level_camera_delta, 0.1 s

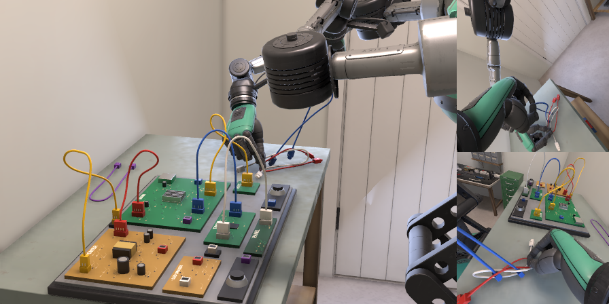R 74 497 1374, 38 91 -18, -42 0 -91, 0, tips 13 38 124, 17 47 124, 6 45 63, -11 43 56, -22 42 51. L 200 327 1376, -24 97 7, -30 0 -95, 0, tips 17 -40 107, 19 -52 108, 7 -44 65, -10 -42 59, -22 -40 53. Base. Camera 514, 0 32 95, 100 0 0

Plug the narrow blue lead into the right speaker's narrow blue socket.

R500502500t504515495i503487494m500499501r500500500l500500500 L500500500t501496497i501503498m500500500r500500500l500500500 B500500500
